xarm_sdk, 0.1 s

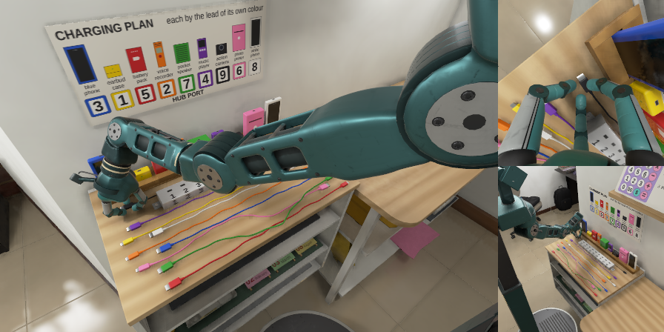R 581 297 18, 21 0 -98, 43 -90 10, 20, tips 0 -18 152, 17 10 153, -15 9 152. Base. Camera 10 283 592, 61 -42 -67, -55 -83 1
arm.set_servo_cartesian([581.1, 296.9, 17.9, 174.4, -10.7, 26.6])
arm.set_gripper_position(116)
arm.move_thumb(0.0, -17.7, 152.4)
arm.move_index(16.9, 9.8, 152.9)
arm.move_middle(-15.4, 8.9, 152.5)
base.move(0.0, 0.0, 0.0)

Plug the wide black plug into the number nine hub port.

arm.set_servo_cartesian([568.4, 298.9, 15.8, 174.2, -10.2, 21.2])
arm.set_gripper_position(110)
arm.move_thumb(0.0, -18.1, 152.4)
arm.move_index(15.2, 9.1, 152.0)
arm.move_middle(-15.2, 9.1, 152.0)
